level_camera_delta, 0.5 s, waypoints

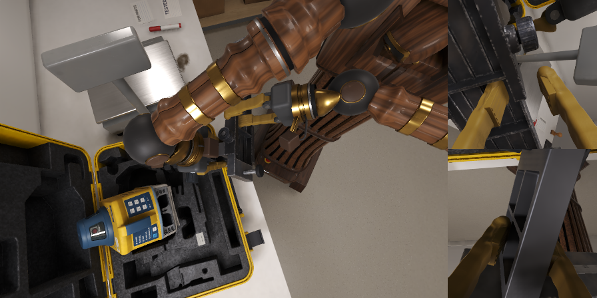R -4 475 112, 45 88 11, 2 -13 99, 26. L 33 416 182, -85 53 3, -52 -85 8, 32. Camera 760, 1 97 26, 100 -2 0

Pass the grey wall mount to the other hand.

R498499510503498499474 L559473491500500499501
